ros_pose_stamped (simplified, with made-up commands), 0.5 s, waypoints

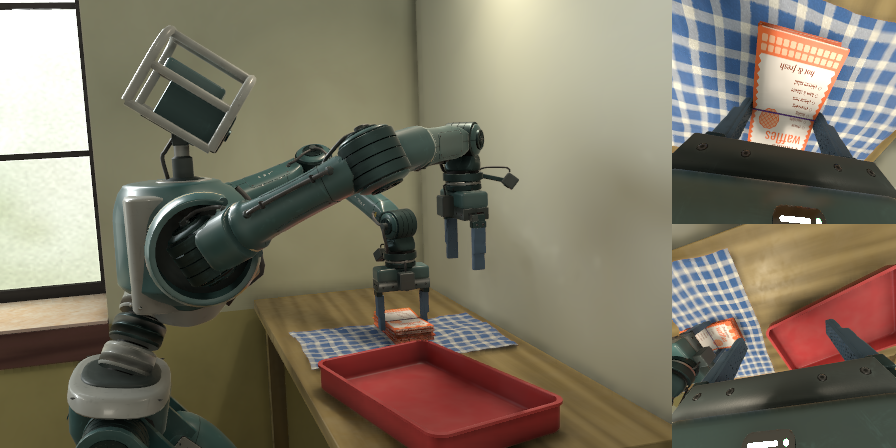R 509 -165 214, 0 0 -100, 0 -100 0, 110. L 460 67 40, 1 0 -100, 100 0 1, 82. Base. Camera 17 -1373 460, 21 97 -13, 98 -22 -5
right_pose: {position: {x: 0.5087, y: -0.1645, z: 0.2138}, orientation: {x: 1.000, y: 0.000, z: 0.000, w: 0.000}}
right_gripper: {position: 0.1100}
left_pose: {position: {x: 0.4605, y: 0.0666, z: 0.0400}, orientation: {x: 0.708, y: 0.706, z: 0.004, w: 0.003}}
left_gripper: {position: 0.0817}
base: {forward: 0.0000, left: 0.0000, turn_left: 0.000}

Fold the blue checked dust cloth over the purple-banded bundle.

right_pose: {position: {x: 0.5088, y: -0.1646, z: 0.2135}, orientation: {x: 1.000, y: 0.000, z: 0.000, w: 0.000}}
left_pose: {position: {x: 0.4589, y: 0.0596, z: 0.0231}, orientation: {x: 0.709, y: 0.705, z: 0.002, w: 0.004}}
left_gripper: {position: 0.1097}
base: {forward: -0.0001, left: 0.0000, turn_left: 0.000}
